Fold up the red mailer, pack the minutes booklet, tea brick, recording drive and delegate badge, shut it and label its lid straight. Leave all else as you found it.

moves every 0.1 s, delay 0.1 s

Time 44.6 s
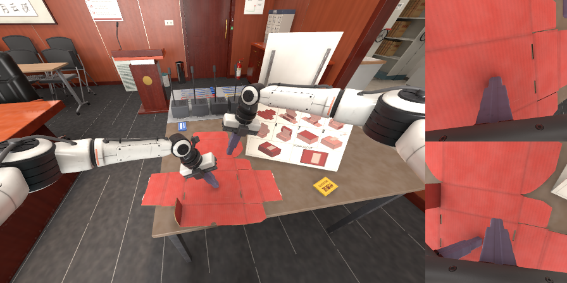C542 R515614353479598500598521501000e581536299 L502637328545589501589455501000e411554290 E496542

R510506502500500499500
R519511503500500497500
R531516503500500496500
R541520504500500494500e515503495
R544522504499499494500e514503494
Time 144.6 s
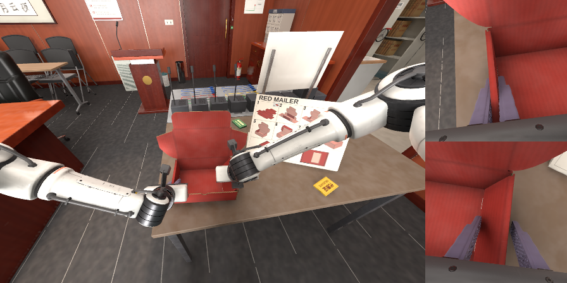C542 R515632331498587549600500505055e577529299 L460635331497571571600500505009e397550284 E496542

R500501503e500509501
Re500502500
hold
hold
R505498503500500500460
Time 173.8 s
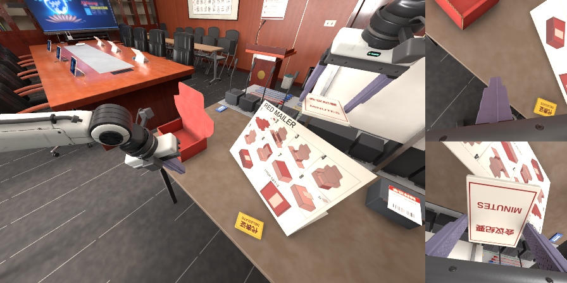C542 R575551339510592537411491544104e618511262 L472602321532591528594466506000e382530273 E496542

R452513484500494502500
R453520486500495502500e488494512
R454524487501496502500e487494513
R455525487501496501500e485495516
R456526487500496501500e482496519
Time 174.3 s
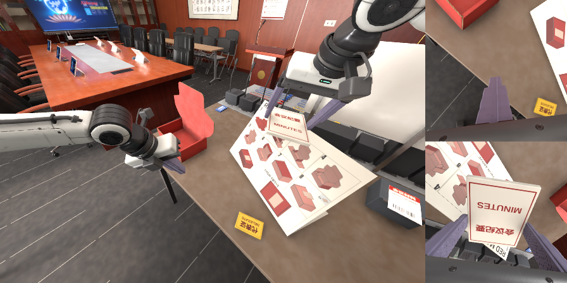C542 R548560331504592540407488535104e613508268 L472602321531591528594466506000e382530273 E496542

R460524488500496501500e480497519
R469518491501497501500e484498514
R480512494501498501500e489499509
R491505497500499501500
hold
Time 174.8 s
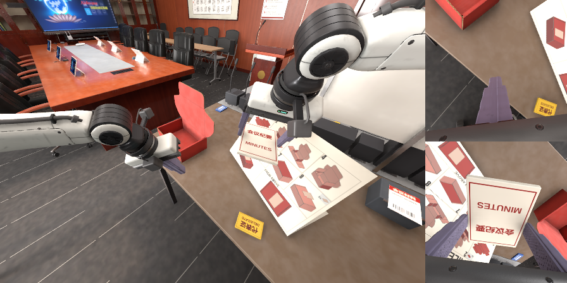C542 R532571326501591541406487530104e603506277 L472602321532591528594466506000e382530273 E496542

hold
R500500500
B499500501
B496500508
B488500522
R499499499 B480499537
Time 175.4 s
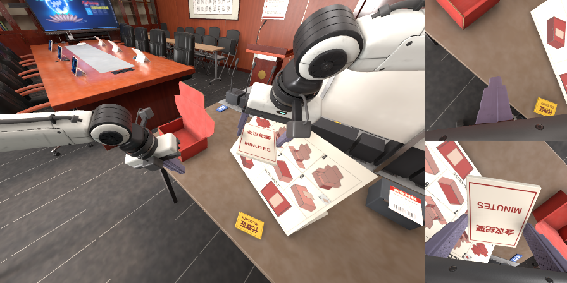C542 R531571326500591541406487530104e603506277 L472602320532591527594466506000e382530272 E496542

L498499498 B473499549
R499498499 B467498559
R499499500 B463498566
B462498569
B462498568
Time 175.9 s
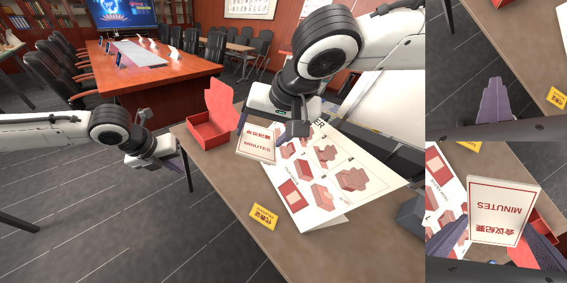C542 R531571326501591541406487530104e603506277 L471602320532591528594466506000e382530272 E496542

L500500500 B465498565
B469498558
B474498547
B481499534
L501500501 B490500520
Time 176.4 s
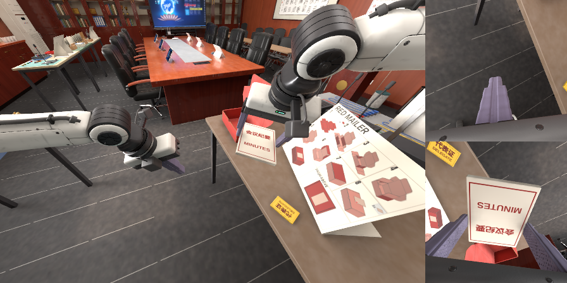C542 R531570327501591541406487530104e603506278 L471602321532591528594465506000e382530272 E496542

R501501501 B499500507
R502501501 L502501502 B510500502
L502501501 B522500504
B534500508
B544500510
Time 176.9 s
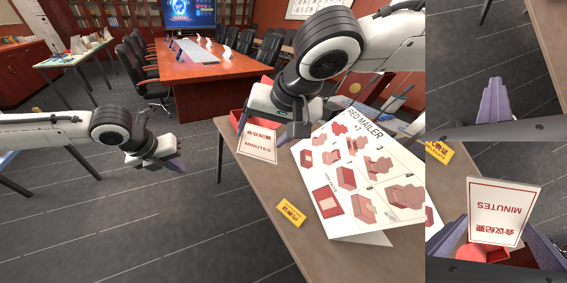C542 R531570327500591541406487530104e603506278 L472601321531591528594466506000e382530273 E496542

B552501512
B558501514
B561501515
B562501515
B559501514
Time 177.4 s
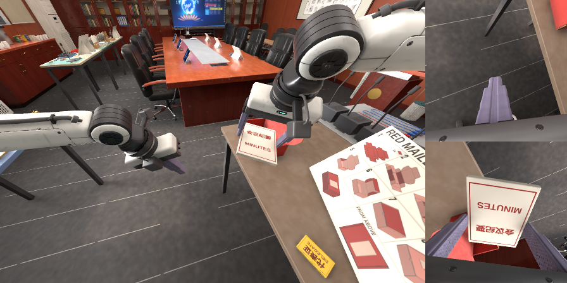C542 R531571326500591541406487530104e603506277 L472602321532591528594466506000e382530273 E496542

B554501513
B546501512
B536500509
B525500506
B513500503
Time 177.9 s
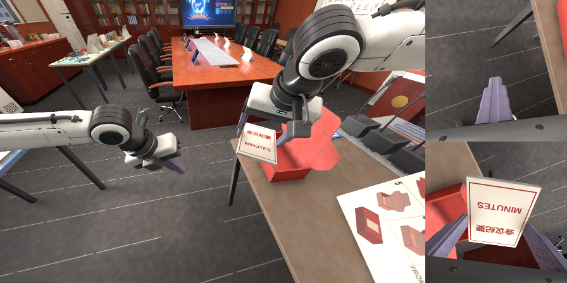C542 R531571326501591541406487530104e603506277 L472602320532591527594465506000e382530272 E496542

hold
hold
R500499499
hold
hold
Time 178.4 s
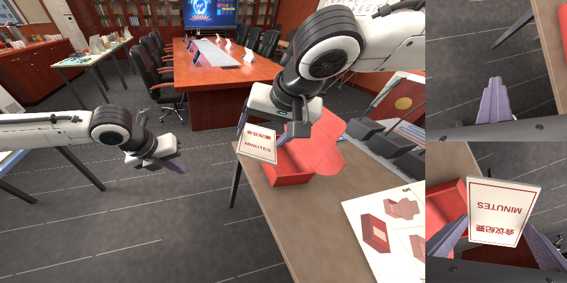C542 R531571326500591541406487530104e603506278 L472602321532591528594466506000e382530273 E496542

hold
hold
R506505504500499499500
R513511509500497499500
R522519516500494498500
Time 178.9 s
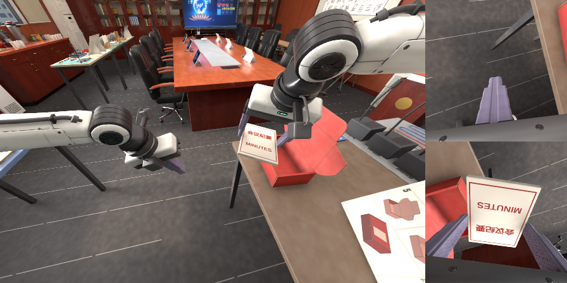C542 R533572328501591541405488529104e604507277 L472602321532591528594466506000e382530273 E496542

R530525523500492496500
R534529526500491496500
R535530526501491496500
R535530526501491496500e513516492
R535530526501491496500
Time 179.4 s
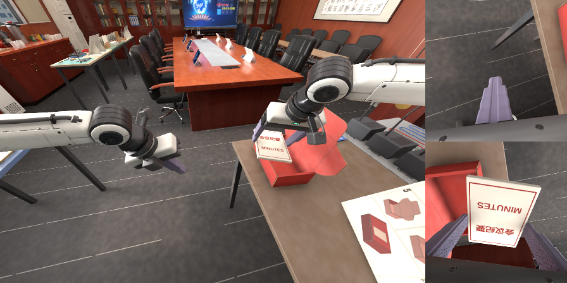C542 R550587340500591541401494513104e613518274 L472602321532591528594466506000e382530273 E496542

R535530527501491496500
R536531526500491495500
R535529525500492496500
R532527524501492496500
R524520518501494497500
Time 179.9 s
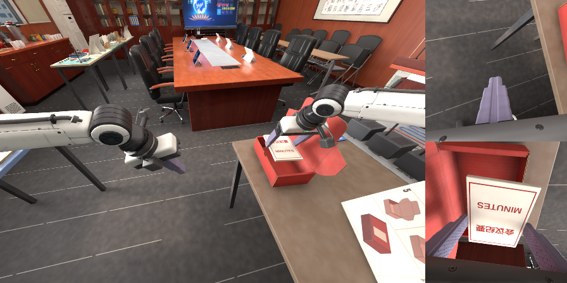C542 R570605355500591540400502496104e617527271 L472602321532591528594466506000e382530273 E496542

R515513512501496498500
R507505506
hold
hold
hold
